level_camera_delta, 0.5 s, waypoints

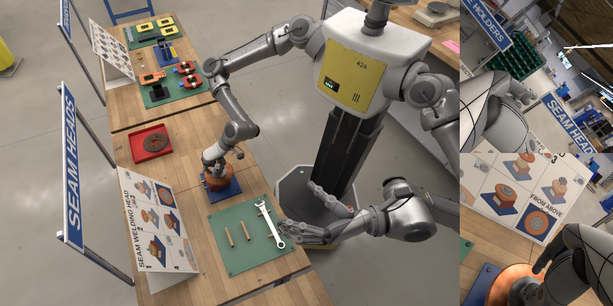R -129 987 656, 0 100 1, -98 1 -19, 15, tips 15 27 135, 16 71 136, 7 47 80, -11 44 71. L 117 587 293, -77 4 64, 63 -6 77, 104, tips 9 10 133, 25 -112 135, 7 -113 135, -11 -113 131. Base. Camera 1121, -5 80 60, 100 7 0

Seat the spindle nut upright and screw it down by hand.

R521499524500500500496t501505500i500499500m500500500r500500500 L500500500500500500500 B500500500
